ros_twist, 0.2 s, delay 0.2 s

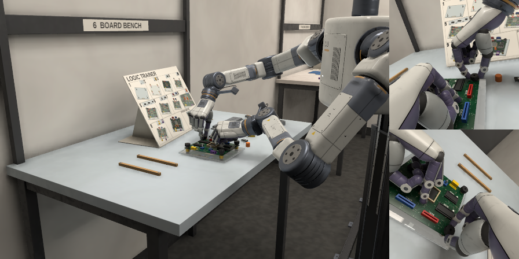R 502 -246 39, 0 0 -100, 55 83 1, 5, tips 14 33 125, 16 62 126, 6 45 70, -10 41 62, -22 41 56. L 450 -180 30, 31 -51 -80, -92 5 -39, 0, tips 21 -44 81, 17 -51 125, 6 -44 74, -10 -40 66, -22 -39 59. Base. Camera 573 1092 433, -3 -96 -27, -100 3 0

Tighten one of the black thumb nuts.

right_twist: {linear: {x: -0.001, y: 0.000, z: -0.003}, angular: {x: 0.00, y: 0.00, z: 0.00}}
right_gripper: {position: 0.012}
right_thumb: {thumb_x: -0.017, thumb_y: -0.004, thumb_z: 0.000}
right_index: {index_x: 0.011, index_y: 0.009, index_z: 0.002}
right_middle: {middle_x: 0.000, middle_y: 0.000, middle_z: 0.000}
right_ring: {ring_x: 0.000, ring_y: 0.000, ring_z: 0.000}
right_little: {little_x: 0.000, little_y: 0.000, little_z: 0.000}
left_twist: {linear: {x: 0.000, y: 0.000, z: 0.000}, angular: {x: 0.00, y: 0.00, z: 0.00}}
left_gripper: {position: 0.000}
left_thumb: {thumb_x: 0.000, thumb_y: 0.000, thumb_z: 0.000}
left_index: {index_x: 0.000, index_y: 0.000, index_z: 0.000}
left_middle: {middle_x: 0.000, middle_y: 0.000, middle_z: 0.000}
left_ring: {ring_x: 0.000, ring_y: 0.000, ring_z: 0.000}
left_little: {little_x: 0.000, little_y: 0.000, little_z: 0.000}
cmd_vel: {linear: {x: 0.000, y: 0.000}, angular: {z: 0.00}}
